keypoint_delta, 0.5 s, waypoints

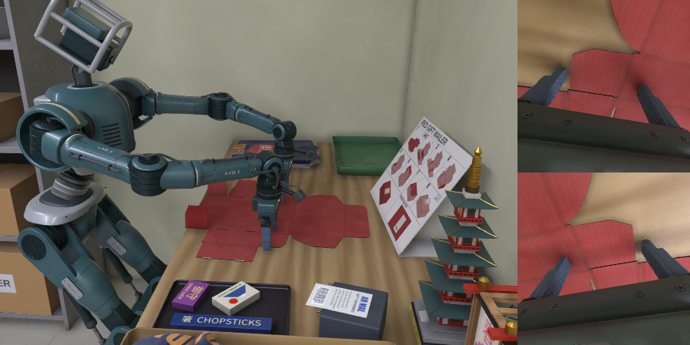R 26 602 1133, 1 100 5, -17 6 -98, 105. L 77 602 1429, -1 100 -6, -17 -6 -98, 106. Base. Camera 617, 0 35 94, 100 1 0

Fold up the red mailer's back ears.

R502501509502499506500502497 L499502489499500496500501505 B500500500
